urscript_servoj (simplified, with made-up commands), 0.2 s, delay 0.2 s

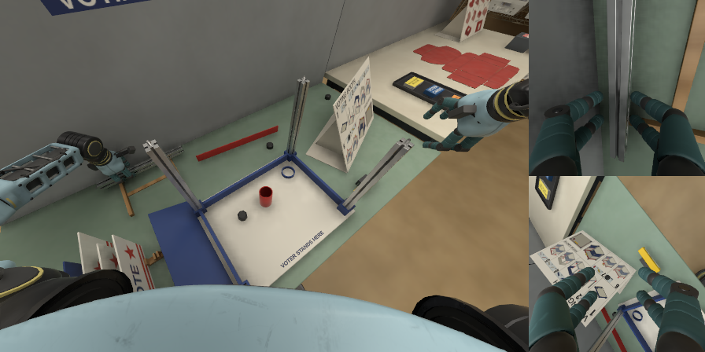R joints 117 88 -101 119 -101 79 32, 487 -396 311, 52 -7 -85, -85 0 -52, 56, tips 19 -37 131, 19 36 131, -19 36 131, -19 -36 131. L joints 33 75 -49 77 66 -59 45, 485 579 44, 26 22 -94, -72 -60 -34, 35, tips 19 25 131, 19 -26 131, -19 -26 131, -19 26 131. Torso joints 641. Base. Camera 123 5 609, 55 4 -83, 7 -100 0
right: servoj([2.0470, 1.5432, -1.7574, 2.0717, -1.7651, 1.3786, 0.5568])
right: rq_move(126)
right: set_thumb([0.019, -0.037, 0.131])
right: set_index([0.019, 0.036, 0.131])
right: set_middle([-0.019, 0.036, 0.131])
right: set_ring([-0.019, -0.036, 0.131])
left: servoj([0.5831, 1.3070, -0.8473, 1.3467, 1.1528, -1.0229, 0.7770])
left: rq_move(175)
left: set_thumb([0.019, 0.025, 0.131])
left: set_index([0.019, -0.026, 0.131])
left: set_middle([-0.019, -0.026, 0.131])
left: set_ring([-0.019, 0.026, 0.131])
set_torso([0.641])
set_base([0.000, 0.000, 0.0000])

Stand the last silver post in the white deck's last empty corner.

right: rq_move(125)
right: set_index([0.019, 0.037, 0.131])
right: set_middle([-0.019, 0.037, 0.131])
right: set_ring([-0.019, -0.037, 0.131])
left: servoj([0.5992, 1.2626, -0.8470, 1.2826, 1.1785, -1.0622, 0.7228])
left: rq_move(174)
left: set_ring([-0.019, 0.027, 0.131])
